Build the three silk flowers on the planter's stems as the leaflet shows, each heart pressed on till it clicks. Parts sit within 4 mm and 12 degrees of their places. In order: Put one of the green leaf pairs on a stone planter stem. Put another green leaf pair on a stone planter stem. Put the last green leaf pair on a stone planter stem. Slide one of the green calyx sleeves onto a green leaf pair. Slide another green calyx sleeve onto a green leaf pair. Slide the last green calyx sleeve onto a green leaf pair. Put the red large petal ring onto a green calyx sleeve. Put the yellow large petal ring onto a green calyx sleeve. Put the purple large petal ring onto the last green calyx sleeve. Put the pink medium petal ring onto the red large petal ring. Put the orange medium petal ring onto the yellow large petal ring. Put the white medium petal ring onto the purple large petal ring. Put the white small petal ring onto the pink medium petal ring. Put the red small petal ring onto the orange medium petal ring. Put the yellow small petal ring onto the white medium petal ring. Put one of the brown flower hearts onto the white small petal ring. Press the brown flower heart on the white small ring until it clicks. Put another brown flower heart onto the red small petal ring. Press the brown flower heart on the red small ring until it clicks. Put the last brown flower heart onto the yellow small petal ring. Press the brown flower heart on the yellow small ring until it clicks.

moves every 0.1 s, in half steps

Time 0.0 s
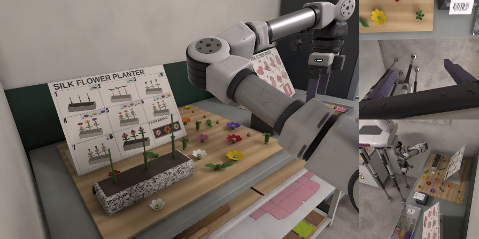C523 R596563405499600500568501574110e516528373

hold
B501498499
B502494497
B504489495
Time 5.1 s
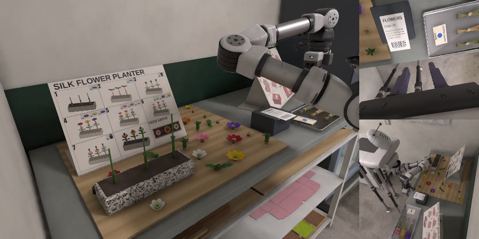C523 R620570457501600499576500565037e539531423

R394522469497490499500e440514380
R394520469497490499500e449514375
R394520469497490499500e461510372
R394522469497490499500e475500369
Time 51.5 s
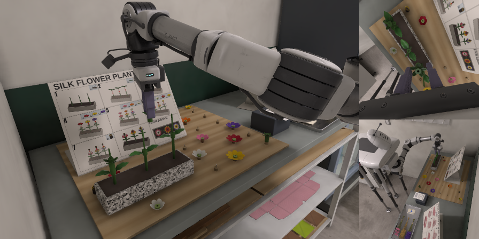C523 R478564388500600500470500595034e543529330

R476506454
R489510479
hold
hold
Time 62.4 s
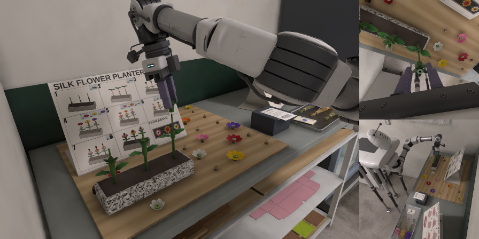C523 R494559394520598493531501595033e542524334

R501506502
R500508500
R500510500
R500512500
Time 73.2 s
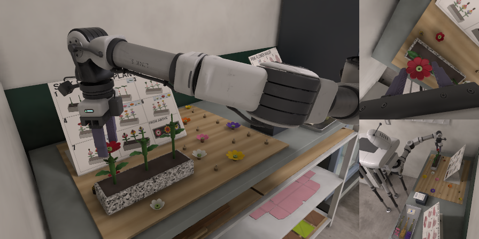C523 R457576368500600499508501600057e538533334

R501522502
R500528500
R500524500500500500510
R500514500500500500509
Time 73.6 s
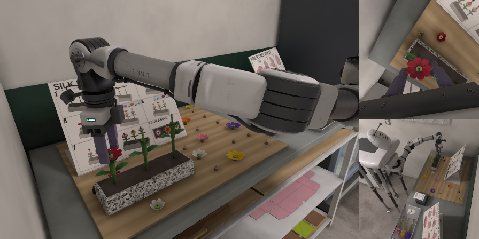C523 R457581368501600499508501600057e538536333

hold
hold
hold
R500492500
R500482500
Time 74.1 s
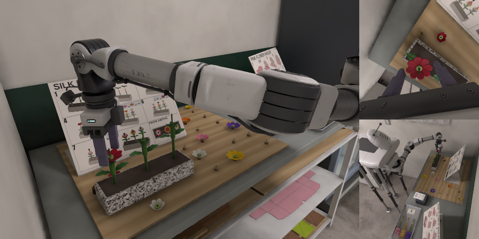C523 R457581368500600499508501600066e538536333

R500470500
R503460501
R514450502
R533444503
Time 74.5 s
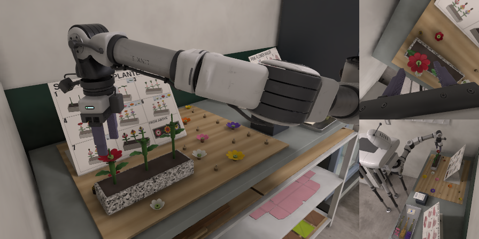C523 R458573368500600499508501600066e539532334

R563458504e539464462
R588480509e555474440
R602502510
R605516511
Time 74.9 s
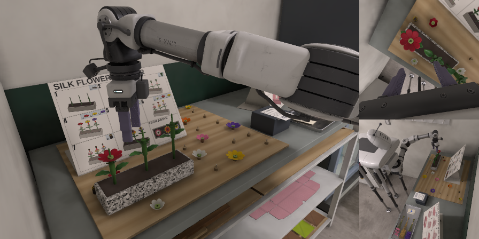C523 R474567370500600499508501600066e549527323

R606526513
R603528517
R600530525
R598530533
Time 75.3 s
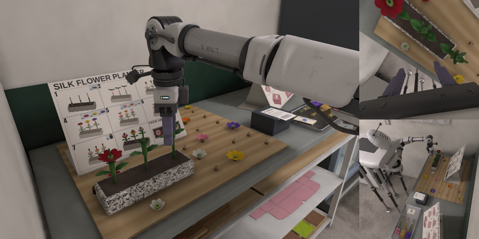C523 R496573373499600499508501600066e560527312

R597530540
R594530546e524496485
R586530554
R584530563
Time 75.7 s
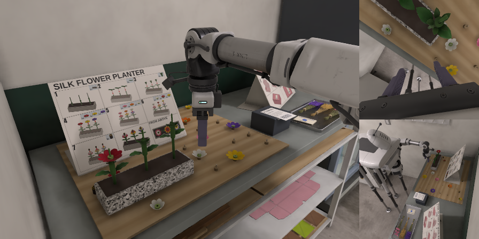C523 R516579383500600499508501600066e566527308

R579530567
R575530572
R571536572
R567542569e455512530
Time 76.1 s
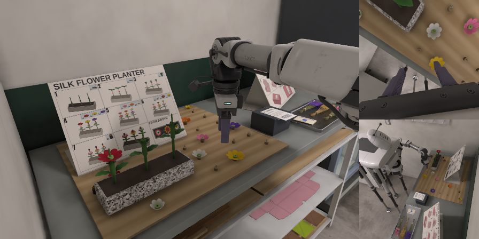C523 R532586397500600499508501600066e561526312

R562554563e443534534
R552564554e446536535
R534562536
R518550518
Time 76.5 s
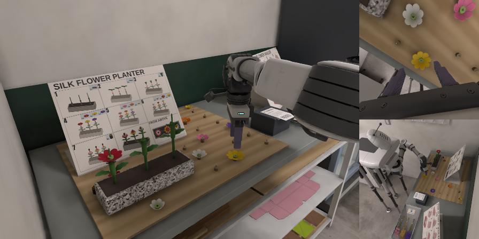C523 R543598408500600499508501600066e550532319

R505528506
R501510502
hold
hold
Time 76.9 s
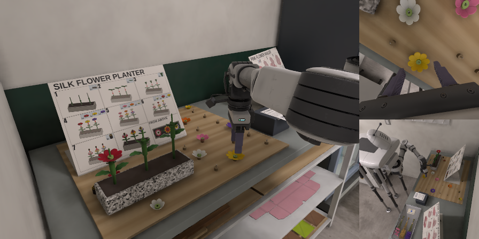C523 R544602409500600500508500600066e549533320

R499518498
R499534498
R500542500
R500538500
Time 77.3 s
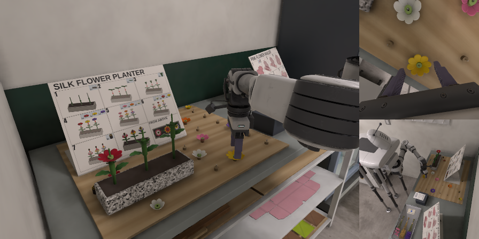C523 R544607409500600500508500600066e548536320

R500524500
hold
hold
R500498500500500500497
hold
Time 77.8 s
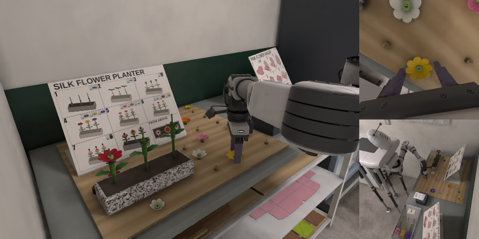C523 R544610409500600500508500600066e548537320

hold
R500500500500500500497
hold
R500500500500500500497
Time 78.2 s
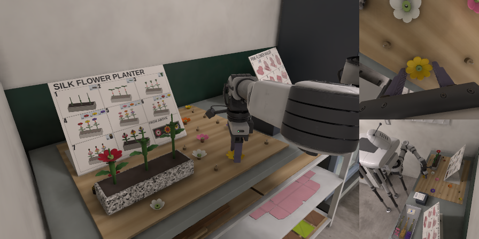C523 R544610409500600500508500600060e548537320

hold
R500500500500500500497
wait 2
R500498500500500500496
R500486500500500500508
R499468498
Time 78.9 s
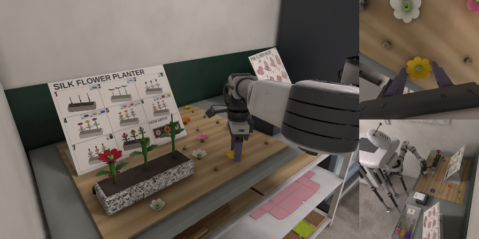C523 R544609409500600500508500600057e548537320

R491444491
R483426480
R466422461
R450428447
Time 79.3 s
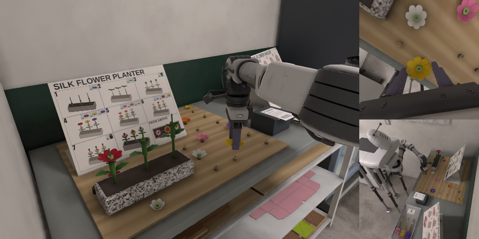C523 R541597406500600500508500600057e554532316

R441440438
R439452434
R434458433
R426458435e524494485
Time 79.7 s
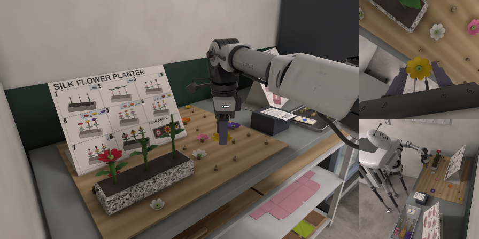C523 R527584391500600500508500600057e562532308

R415458445
R409456455
R403456469
R400456481
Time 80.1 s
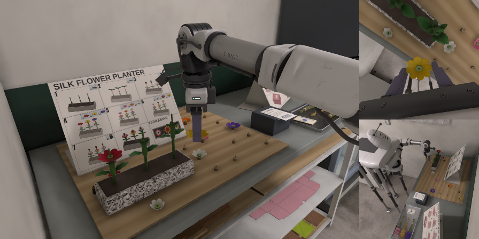C523 R508574381501600500508500600057e561530310

R404460493
R408466500
R404470506
R403478507
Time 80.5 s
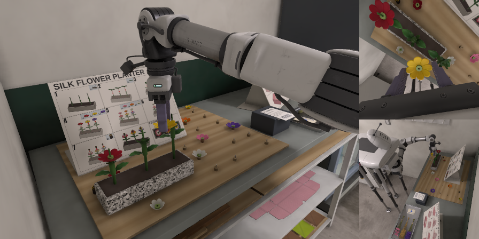C523 R488567380501600500508500600057e551528320

R422498506
R449514506
R475514504
R492506502
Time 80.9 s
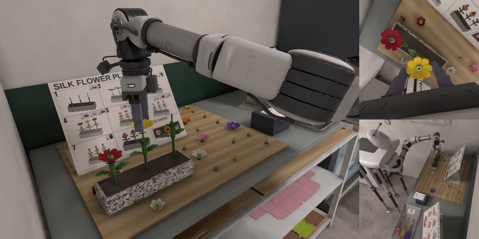C523 R476567381501600499508501600057e544529327

hold
hold
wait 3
R499502503
R499506503
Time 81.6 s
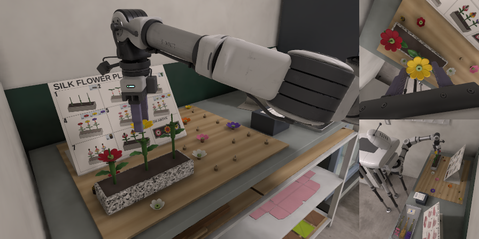C523 R475568381500600499508501600057e544529327

R500510500
R500512500
R500512500
R500508500
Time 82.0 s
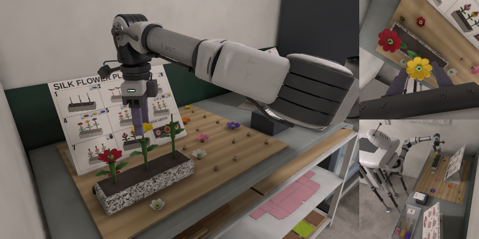C523 R475570382500600499508501600057e544530327

hold
hold
R500512500
R500524500
R500528500
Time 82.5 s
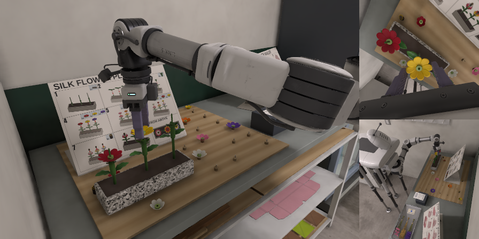C523 R475573382500600499508501600057e544532326

R500524500500500500510
R500514500500500500509
hold
hold
